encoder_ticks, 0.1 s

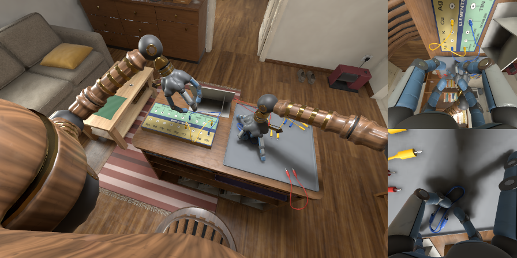R joints 37 75 -110 97 72 -73 -61, 652 -126 11, 0 0 -100, -59 81 0, 15, tips 0 -17 163, 145 0 159, 0 17 163, -146 0 157. L joints 65 58 -75 119 88 -94 -84, 580 193 252, 0 -51 -86, 70 61 -37, 51, tips 0 35 179, 35 0 179, 0 -35 179, -35 0 179. Torso joints 379. Base. Camera 105 23 811, 52 17 -83, 31 -95 0
2464,2904,801,3148,2867,1219,1359,15,0,-17,163,145,0,159,0,17,163,-146,0,157,2790,2704,1192,3407,3045,983,1088,51,0,35,179,35,0,179,0,-35,179,-35,0,179,379,0,0,2048

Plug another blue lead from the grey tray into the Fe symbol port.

2464,2904,801,3148,2866,1219,1360,15,0,-17,163,146,0,158,0,17,163,-146,0,158,2790,2704,1192,3407,3045,983,1088,51,0,36,179,36,0,179,0,-35,179,-36,0,179,379,0,0,2048
